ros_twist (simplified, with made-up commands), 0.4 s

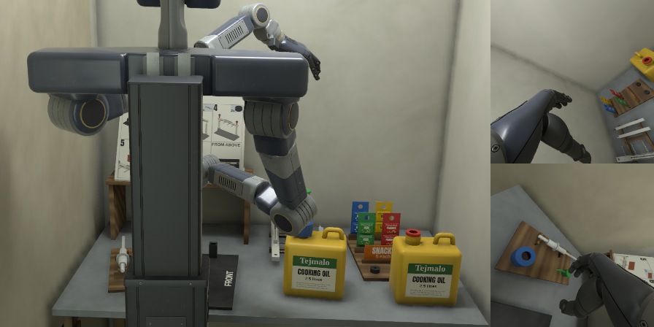R 471 36 164, 36 -10 -93, 26 97 0, 54, tips 15 12 124, 24 81 125, 6 81 125, -10 40 66, -22 39 60. L 560 -318 582, 36 -10 -93, -14 98 -16, 96, tips 15 12 123, 21 -106 124, 4 -106 125, -13 -107 122, -28 -104 102. Base. Camera -1290 -114 859, 96 -3 -28, -2 -100 2

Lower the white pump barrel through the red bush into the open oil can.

right_twist: {linear: {x: -0.035, y: 0.221, z: -0.066}, angular: {x: -0.02, y: -0.07, z: 0.58}}
right_gripper: {position: 0.053}
right_thumb: {thumb_x: 0.000, thumb_y: 0.000, thumb_z: 0.000}
right_index: {index_x: 0.000, index_y: 0.000, index_z: 0.000}
right_middle: {middle_x: 0.000, middle_y: 0.000, middle_z: 0.000}
right_ring: {ring_x: 0.000, ring_y: 0.000, ring_z: 0.000}
right_little: {little_x: 0.000, little_y: 0.000, little_z: 0.000}
left_twist: {linear: {x: 0.000, y: 0.000, z: 0.000}, angular: {x: 0.00, y: 0.00, z: 0.00}}
left_gripper: {position: 0.096}
left_thumb: {thumb_x: 0.000, thumb_y: 0.000, thumb_z: 0.000}
left_index: {index_x: 0.000, index_y: 0.000, index_z: 0.000}
left_middle: {middle_x: 0.000, middle_y: 0.000, middle_z: 0.000}
left_ring: {ring_x: 0.000, ring_y: 0.000, ring_z: 0.000}
left_little: {little_x: 0.000, little_y: 0.000, little_z: 0.000}
cmd_vel: {linear: {x: 0.000, y: 0.000}, angular: {z: 0.000}}
